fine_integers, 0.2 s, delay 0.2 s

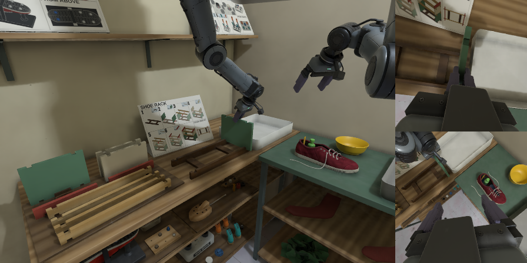R 329 -135 406, 49 28 -83, 50 -87 0, 94. L 557 171 178, 26 44 -86, 86 -52 0, 14. Base. Camera -595 -2 565, 88 31 -37, 32 -95 -3
32894,-13495,40555,-27709,-7416,-8521,9400,55699,17072,17791,-24391,-13754,-6658,1376,0,0,0

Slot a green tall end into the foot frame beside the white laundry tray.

32884,-13492,40546,-27707,-7420,-8518,9400,55703,17079,17244,-24378,-13717,-6655,3576,1,-2,0
